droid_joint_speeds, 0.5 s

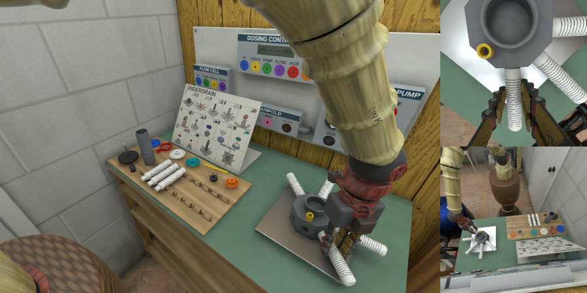R joints 45 35 32 76 0 37 103, 487 -452 66, 1 -1 -100, 53 -85 1, 26. Torso joints 282. Base. Camera 113 -347 571, 73 39 -56, 45 -89 -3

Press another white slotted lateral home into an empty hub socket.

[-0.02, 0.00, 0.00, -0.01, 0.06, -0.01, -0.02, 0.86, 0.000, 0.000, 0.000, -0.002]
